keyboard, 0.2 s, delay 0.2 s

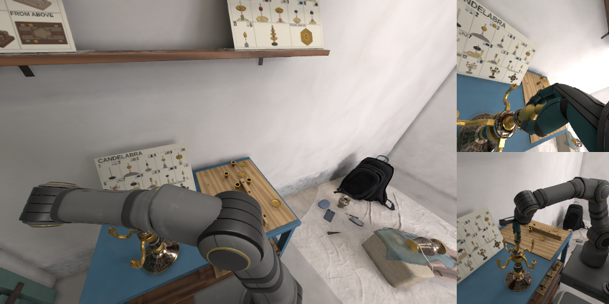R -275 419 264, -1 100 -1, 39 1 92, 21, tips 10 22 104, 20 57 105, 5 56 105. Base. Camera 707, 0 59 81, 100 0 0

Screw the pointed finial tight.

> x15
